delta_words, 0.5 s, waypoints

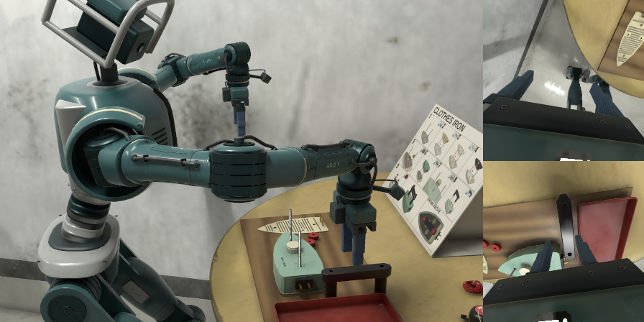R 206 574 992, 1 100 1, 21 0 -98, 45. L -22 459 1538, 0 100 1, 10 1 -99, 110. Base. Camera 1467, -1 35 94, 100 4 0

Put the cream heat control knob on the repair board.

R left 50 up 40 away 51 ccw 38 L right 0 B500500500
